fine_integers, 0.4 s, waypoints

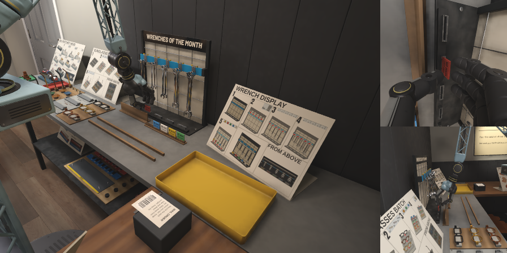R 684 -9 935, 43 -5 -90, 89 -12 43, 13, tips 0 -12 175, 30 27 179, 0 25 179, -30 27 179. Camera -171 -827 1437, 75 46 -48, 53 -84 3
68410,-878,93528,20915,18272,4259,1307,0,-1175,17476,3034,2669,17858,0,2462,17948,-3034,2690,17858

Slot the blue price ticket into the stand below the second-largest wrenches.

60395,-13991,93704,20927,18325,4024,1392,0,-1096,17520,3034,2714,17880,0,2661,17848,-3034,2708,17883
